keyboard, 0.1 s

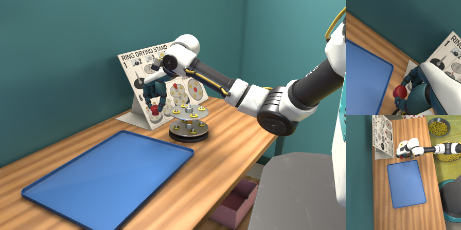R -58 366 925, 0 100 1, -78 0 63, 13, tips 16 28 124, 15 68 125, 7 45 63, -10 43 56, -22 42 51. Base. Camera 502, 0 39 92, 100 0 0

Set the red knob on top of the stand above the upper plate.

> d18 r6 w12 x13
